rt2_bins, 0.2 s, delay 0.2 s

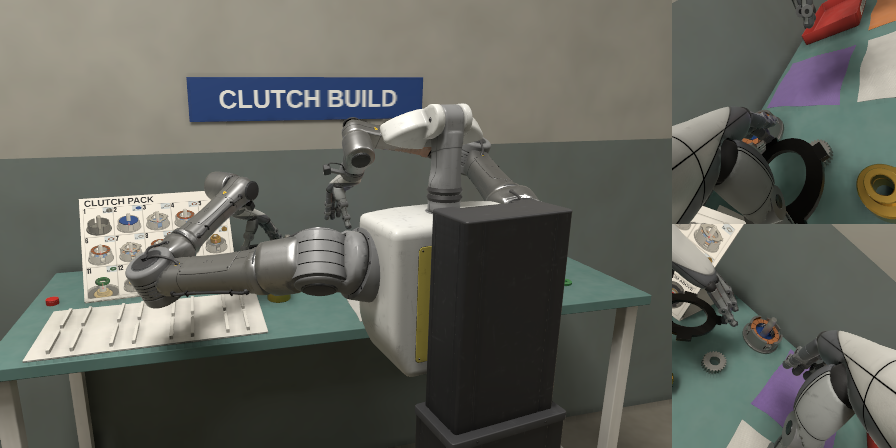R 562 16 212, 0 0 -100, 100 0 0, 104, tips 9 -10 133, 25 112 135, 7 113 135, -11 113 131. L 655 221 121, 0 -3 -100, -60 80 -3, 104, tips 9 11 132, 28 -141 119, 9 -125 135, -16 -145 116. Base. Camera -757 542 564, 90 -36 -25, -37 -93 0

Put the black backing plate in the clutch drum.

0 128 128 128 128 128 128 0 128 128 128 128 128 128 128 128 128 128 128 128 153 108 130 128 128 128 0 128 128 128 128 128 128 128 128 128 128 128 128 128 128 128
